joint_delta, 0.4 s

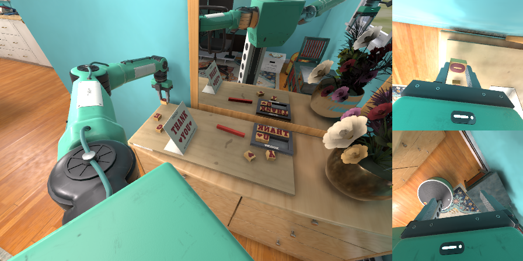R joints 22 114 -6 125 119 -91 29, 374 -439 347, 0 0 -100, 1 -100 0, 110. L joints 84 81 -96 58 95 -79 3, 487 818 84, 0 0 -100, 45 -90 0, 41. Torso joints 548. Base. Head 50 44. Camera 118 77 613, 45 55 -70, 77 -64 0

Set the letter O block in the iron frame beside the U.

R501500499500500500500500 L506494525630464477639492 B500500500
